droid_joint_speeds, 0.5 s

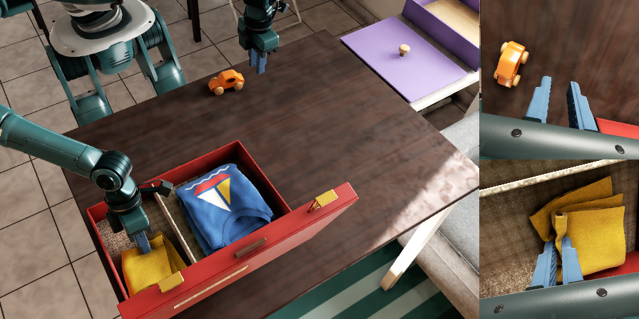R joints 78 33 -101 73 -111 58 -38, 605 -211 33, 33 -2 -94, 94 -5 33, 8. L joints 92 63 -102 124 85 -82 -30, 366 247 139, 0 0 -100, 100 -2 0, 22. Torso joints 394. Base. Camera 1069 -270 924, -49 33 -81, 55 83 0

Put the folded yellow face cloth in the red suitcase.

[0.01, 0.00, -0.01, 0.04, 0.02, 0.05, 0.02, 0.72, 0.00, 0.00, 0.00, 0.00, 0.00, 0.00, 0.00, 0.80, 0.000, 0.000, 0.000, 0.000]
